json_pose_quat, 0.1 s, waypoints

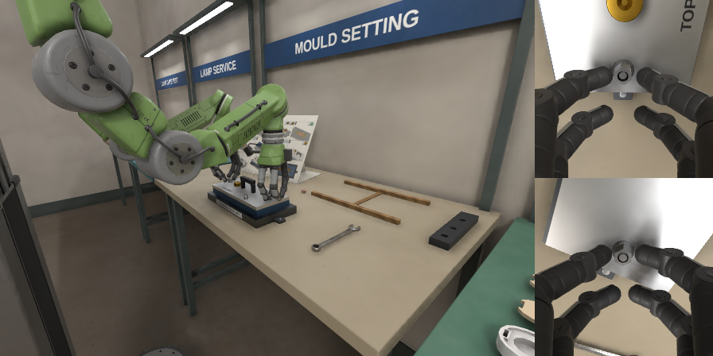R 481 -120 71, -1 0 -100, 89 46 0, 18, tips 19 -17 147, 18 17 146, -18 11 144, -18 -11 144. L 469 140 72, 0 0 -100, -100 1 0, 18, tips 19 17 147, 18 -17 146, -18 -17 146, -18 17 147. Base. Camera 62 -655 325, 57 77 -29, 80 -60 -3
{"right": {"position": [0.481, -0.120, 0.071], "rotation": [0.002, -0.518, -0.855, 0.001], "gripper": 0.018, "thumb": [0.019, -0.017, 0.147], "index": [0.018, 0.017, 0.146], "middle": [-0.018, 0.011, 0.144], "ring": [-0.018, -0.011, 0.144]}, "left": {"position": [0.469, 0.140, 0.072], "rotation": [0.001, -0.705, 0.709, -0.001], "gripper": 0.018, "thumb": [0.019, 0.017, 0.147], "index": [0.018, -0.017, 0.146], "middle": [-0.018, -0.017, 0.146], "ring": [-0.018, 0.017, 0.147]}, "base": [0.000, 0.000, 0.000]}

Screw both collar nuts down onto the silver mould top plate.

{"right": {"position": [0.488, -0.110, 0.070], "rotation": [0.002, -0.186, -0.983, -0.002], "gripper": 0.020, "index": [0.018, 0.018, 0.146], "middle": [-0.018, 0.016, 0.146], "ring": [-0.018, -0.017, 0.146]}, "left": {"position": [0.468, 0.140, 0.072], "rotation": [0.000, -0.719, 0.695, 0.000], "gripper": 0.008, "thumb": [0.019, 0.012, 0.146], "index": [0.018, -0.011, 0.145], "middle": [-0.018, -0.011, 0.145], "ring": [-0.018, 0.011, 0.146]}}
